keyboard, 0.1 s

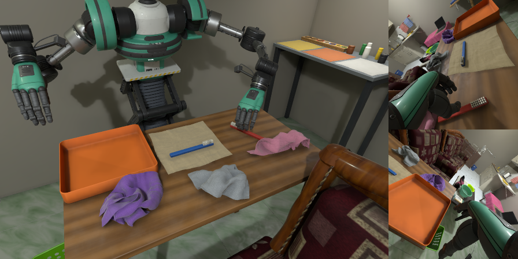R -436 349 610, 0 100 0, 46 0 -89, 96, tips 15 -12 123, 21 106 124, 4 106 125, -13 107 122, -28 104 102. L 188 485 753, -1 100 1, 58 0 82, 27, tips 15 -26 124, 21 -68 125, 4 -68 125, -12 -69 122, -28 -70 109. Base. Camera 541, 0 56 83, 100 -1 0

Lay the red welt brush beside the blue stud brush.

L> d5 f4 w2 e2
